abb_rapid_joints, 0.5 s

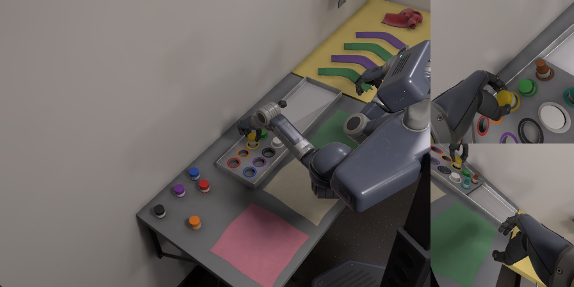R joints -21 57 65 107 -19 -115 -74, 475 -294 980, 0 0 -100, 92 40 0, 46, tips 15 16 124, 24 77 125, 7 77 125, -10 40 66, -22 39 59. L joints -35 44 43 75 -32 -70 4, 628 149 873, 0 0 -100, -98 -22 0, 31, tips 15 -23 124, 24 -68 125, 6 -69 125, -10 -43 56, -22 -42 51. Torso joints 582. Base. Camera -513 774 2207, 64 -26 -72, -47 -87 -11
T_ROB_R: MoveAbsJ [-20.9,56.9,65.2,106.7,-19.0,-115.3,-74.0], vmax, fine, tool0;
T_ROB_R: g_MoveTo 46.1;
T_ROB_R: Set_thumb [15.2,16.3,124.3];
T_ROB_R: Set_index [23.9,77.5,125.0];
T_ROB_R: Set_middle [6.7,77.3,124.9];
T_ROB_R: Set_ring [-10.0,40.4,66.0];
T_ROB_R: Set_little [-21.8,38.9,59.1];
T_ROB_L: MoveAbsJ [-34.7,43.6,42.9,74.8,-31.6,-70.2,3.8], vmax, fine, tool0;
T_ROB_L: g_MoveTo 31.2;
T_ROB_L: Set_thumb [15.3,-22.6,124.2];
T_ROB_L: Set_index [24.1,-68.5,125.4];
T_ROB_L: Set_middle [5.6,-69.1,125.0];
T_ROB_L: Set_ring [-10.5,-43.4,55.7];
T_ROB_L: Set_little [-22.0,-41.9,51.0];
Set_torso [581.8];
Set_base [0.0,0.0,0.0];

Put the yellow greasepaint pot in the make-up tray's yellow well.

T_ROB_R: g_MoveTo 46.6;
T_ROB_R: Set_thumb [15.4,15.8,124.3];
T_ROB_R: Set_index [23.9,77.5,124.9];
T_ROB_R: Set_ring [-10.0,40.5,66.1];
T_ROB_R: Set_little [-21.3,38.9,58.4];
T_ROB_L: MoveAbsJ [-34.6,43.0,42.9,74.1,-31.7,-69.5,4.2], vmax, fine, tool0;
T_ROB_L: g_MoveTo 16.7;
T_ROB_L: Set_thumb [16.9,-37.5,121.1];
T_ROB_L: Set_index [23.0,-60.6,123.5];
T_ROB_L: Set_middle [5.5,-62.5,123.1];
T_ROB_L: Set_ring [-10.7,-43.7,55.3];
T_ROB_L: Set_little [-21.3,-41.2,50.7];
Set_base [0.0,-0.1,0.0];
